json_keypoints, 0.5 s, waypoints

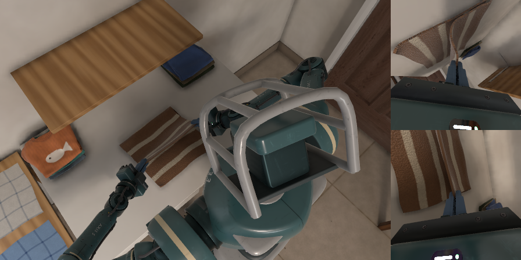R 384 -126 881, 65 38 -65, 71 -2 70, 3. L 385 127 881, 44 -77 -47, 72 -1 69, 3. Base. Camera 2 221 1891, 32 -29 -90, -66 -75 1
{"right": {"points": [305.3, -171.4, 959.3, 375.7, -125.5, 872.9, 392.0, -125.9, 889.0]}, "left": {"points": [332.2, 218.9, 937.9, 392.8, 126.8, 889.1, 376.4, 127.1, 873.5]}, "base": [0.0, 0.0, 0.000]}

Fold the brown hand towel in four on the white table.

{"right": {"points": [275.6, -174.7, 930.6, 340.0, -128.9, 839.8, 355.3, -129.2, 852.6]}, "left": {"points": [297.7, 213.9, 909.3, 354.9, 124.4, 852.6, 339.4, 124.7, 840.0]}, "base": [0.0, 0.2, 0.000]}
